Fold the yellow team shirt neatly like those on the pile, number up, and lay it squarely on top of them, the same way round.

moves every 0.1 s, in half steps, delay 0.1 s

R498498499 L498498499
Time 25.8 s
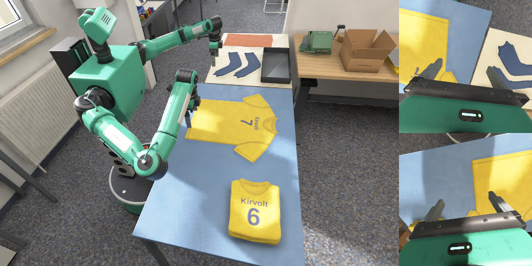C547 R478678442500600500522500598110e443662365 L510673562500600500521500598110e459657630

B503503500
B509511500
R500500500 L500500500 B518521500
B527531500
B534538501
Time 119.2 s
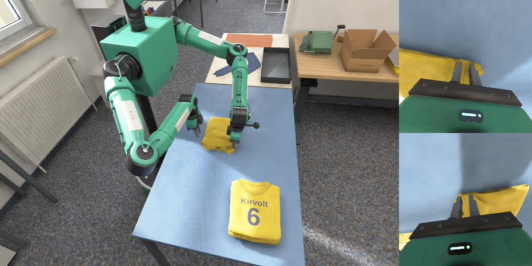C547 R483713448515599497523500597016e438651365 L527727438492600502477500403018e537646526

hold
R501498503 L498496504
R504496506499500502500 L498486504
R506494510 L501476503
R511492514500500504500 L503464504
R514492521499500506506 L501456507499500497504
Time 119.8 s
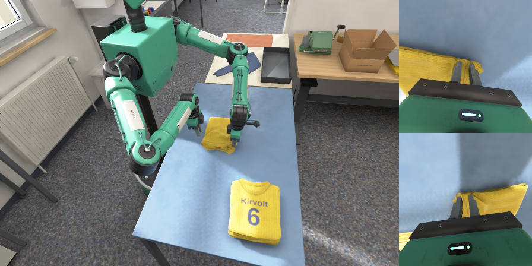C547 R484712449513599497523500597016e441651367 L527722438492600502477500403018e538644527

R519490528497500505500 L503454517496500498500
R527490536497500505508 L505456530496500500506
R533490541497500505500 L509462547496500500500e525474549
R534490547496500507504 L513468558494500499504
R531492549495500506500 L515478564
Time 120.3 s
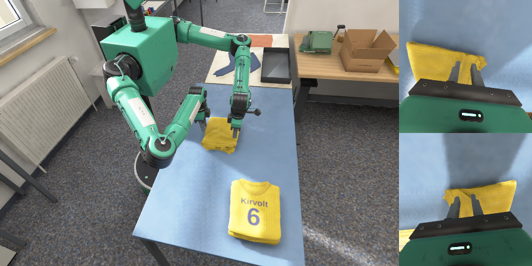C547 R491710457508600495523503597031e453652373 L529712446494600498477497403031e543638535

R527496552495500504500 L513486563496500500503
R526498551496500503500 L511492562496500500500
R524498550496500503504 L510498559495500502500
R523500552497500501500 L510500559
R524500555496500500500 L511500562497500501504e508494560
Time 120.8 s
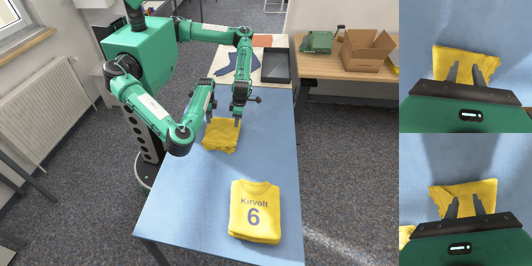C547 R500709473504599491523508597035e472654390 L533710464493600493477492403034e548636558

R521500556495500502500 L512502560497500501500
R519502555496500503504 L512502560496500503500
R514504548497500501500 L509502554497500501500
R510502539 L508502542497500501500
R506500528498500499500 L504502531
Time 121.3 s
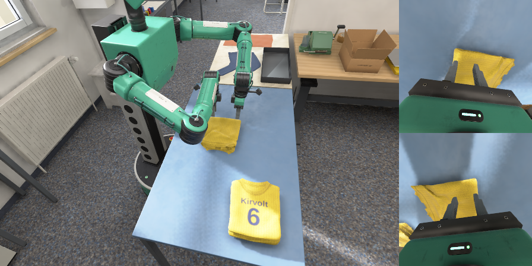C547 R505710486502599487523512597039e481655402 L536711478492599490477489403038e549635572

R503502520 L503500521498500499503
R502500510 L501500512
hold
R498498499
hold
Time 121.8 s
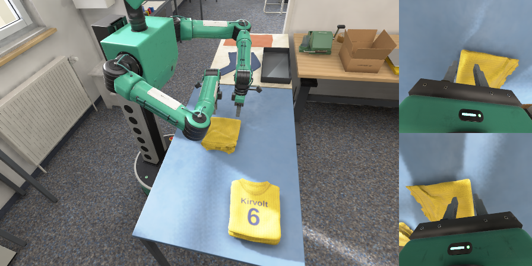C547 R506711489502599486523513597039e483655407 L537711482492599489477488403041e549636579

hold
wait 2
L496498498
R497500496 L497498496
L497498496
hold
